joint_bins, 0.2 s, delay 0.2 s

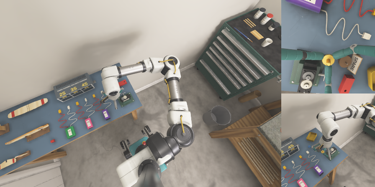R joints 96 33 -80 113 -96 93 -85, 479 -16 39, 17 7 -98, 95 -28 14, 18, tips 0 -15 166, 14 8 167, -13 8 167. Torso joints 253. Camera 137 -33 891, 31 -18 -93, -51 -86 0

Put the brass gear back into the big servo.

128 136 129 123 143 139 133 5 128 128 128 128 128 128 128 128 128 128
